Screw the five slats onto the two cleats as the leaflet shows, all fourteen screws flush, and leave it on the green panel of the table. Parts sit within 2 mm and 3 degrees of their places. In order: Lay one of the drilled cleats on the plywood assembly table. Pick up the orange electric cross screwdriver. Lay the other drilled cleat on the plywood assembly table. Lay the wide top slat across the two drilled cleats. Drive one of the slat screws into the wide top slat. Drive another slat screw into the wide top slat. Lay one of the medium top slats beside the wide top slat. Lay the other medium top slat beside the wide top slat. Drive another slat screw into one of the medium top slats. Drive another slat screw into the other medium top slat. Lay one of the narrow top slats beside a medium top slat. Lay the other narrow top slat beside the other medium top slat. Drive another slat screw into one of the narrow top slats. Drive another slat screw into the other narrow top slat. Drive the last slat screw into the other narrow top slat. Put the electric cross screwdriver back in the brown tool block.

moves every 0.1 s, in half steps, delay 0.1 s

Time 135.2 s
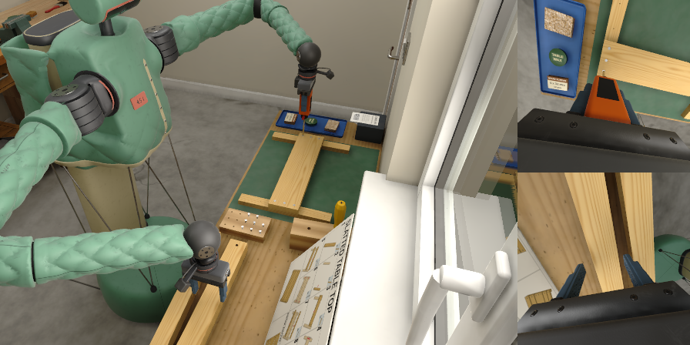C540 R466737405500600500405500531069e347654371 L544711600501600500469501405042e497648717

R496516502 L498502501
R495534502 L498486501
R495540502 L498468501
R496534502 L496454502
R496526500 L496440506
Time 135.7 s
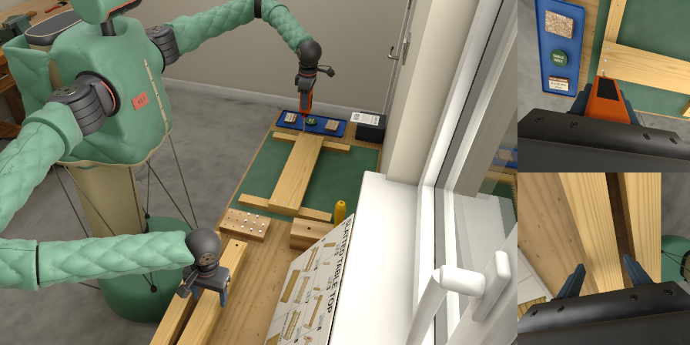C540 R466745405500600500405500531069e348656371 L544707600502600499468500405042e496647718

R496520500500500500460 L501432513
R498508501500500500460 L516434532e489482509
R499500503500500500460 L529444555e481486515
R499496503500500500460 L540460574e470496526
R499496503500500500490 L543478586
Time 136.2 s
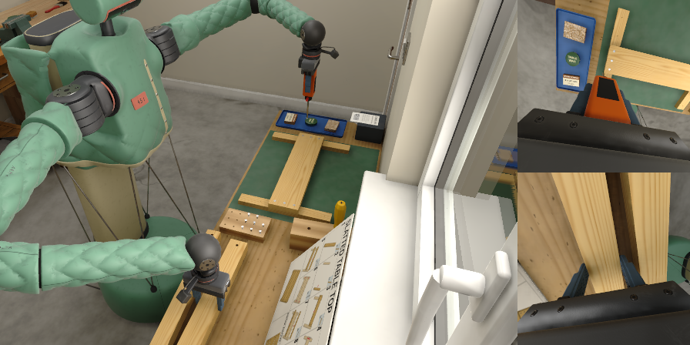C540 R465748404500600500405500531055e349656370 L548693608502600499468500405042e493644721

R499496503500500500490 L546488593
R499496503500500500490 L547488591
L545488587
L543488582
L536490571
